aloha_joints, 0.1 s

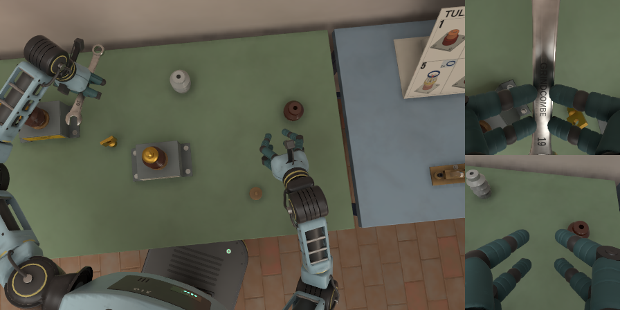R joints 20 25 -12 128 -142 88 -87, 519 -141 190, 63 39 -67, 53 -85 0, 26, tips 19 -21 131, 19 21 131, -19 21 131, -19 -21 131. L joints 67 60 -60 82 -103 98 -72, 519 396 128, 0 0 -100, 1 -100 0, 9, tips 19 13 107, 19 -12 107, -19 -13 108, -19 13 108. Torso joints 694. Base. Camera 332 -80 1127, 13 4 -99, 29 -96 0
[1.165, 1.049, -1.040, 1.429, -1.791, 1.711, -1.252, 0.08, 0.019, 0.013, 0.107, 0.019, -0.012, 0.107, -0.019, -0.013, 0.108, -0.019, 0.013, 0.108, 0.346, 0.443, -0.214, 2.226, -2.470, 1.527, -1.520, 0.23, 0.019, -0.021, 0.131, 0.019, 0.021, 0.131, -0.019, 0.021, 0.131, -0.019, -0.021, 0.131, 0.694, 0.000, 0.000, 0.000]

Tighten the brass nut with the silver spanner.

[1.166, 1.033, -1.063, 1.325, -1.807, 1.663, -1.622, 0.00, 0.019, 0.000, 0.097, 0.019, 0.007, 0.088, -0.019, 0.007, 0.087, -0.019, -0.007, 0.088, 0.346, 0.443, -0.213, 2.227, -2.470, 1.527, -1.520, 0.23, 0.019, -0.021, 0.131, 0.019, 0.021, 0.131, -0.019, 0.021, 0.131, -0.019, -0.020, 0.131, 0.695, 0.000, 0.000, 0.000]
